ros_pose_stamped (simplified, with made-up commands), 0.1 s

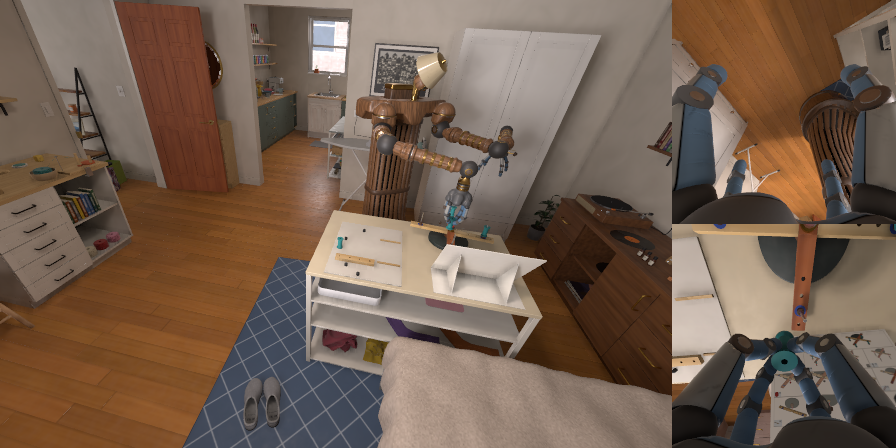R 764 -173 1061, 0 0 -100, 99 11 0, 18, tips 0 -18 179, 19 1 178, 0 20 179, -19 0 179. L 251 664 1079, 0 0 -100, 95 -31 0, 195, tips 0 110 179, 110 0 179, 0 -110 179, -110 0 179. Base. Camera 1700 -1247 1790, -78 34 -53, 37 93 6
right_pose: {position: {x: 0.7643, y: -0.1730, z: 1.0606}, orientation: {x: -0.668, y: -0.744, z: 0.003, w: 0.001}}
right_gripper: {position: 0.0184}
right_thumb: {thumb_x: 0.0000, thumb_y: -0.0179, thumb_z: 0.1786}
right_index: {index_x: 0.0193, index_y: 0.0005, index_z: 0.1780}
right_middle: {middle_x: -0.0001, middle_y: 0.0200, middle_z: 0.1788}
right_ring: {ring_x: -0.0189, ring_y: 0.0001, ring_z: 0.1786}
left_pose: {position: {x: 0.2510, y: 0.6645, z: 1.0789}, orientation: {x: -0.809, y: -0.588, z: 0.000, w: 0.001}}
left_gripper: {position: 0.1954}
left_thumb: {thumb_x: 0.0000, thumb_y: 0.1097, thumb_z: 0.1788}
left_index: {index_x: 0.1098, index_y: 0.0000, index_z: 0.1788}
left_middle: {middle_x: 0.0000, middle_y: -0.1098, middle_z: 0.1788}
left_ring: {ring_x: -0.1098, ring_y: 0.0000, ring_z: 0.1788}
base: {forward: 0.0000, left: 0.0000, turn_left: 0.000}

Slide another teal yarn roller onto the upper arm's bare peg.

right_pose: {position: {x: 0.7778, y: -0.1453, z: 1.0592}, orientation: {x: -0.668, y: -0.744, z: -0.001, w: -0.001}}
right_gripper: {position: 0.0036}
right_thumb: {thumb_x: 0.0000, thumb_y: -0.0064, thumb_z: 0.1727}
right_index: {index_x: 0.0026, index_y: 0.0011, index_z: 0.1683}
right_middle: {middle_x: -0.0014, middle_y: 0.0021, middle_z: 0.1689}
right_ring: {ring_x: -0.0017, ring_y: -0.0014, ring_z: 0.1685}
left_pose: {position: {x: 0.2509, y: 0.6646, z: 1.0789}, orientation: {x: -0.809, y: -0.588, z: 0.000, w: 0.000}}
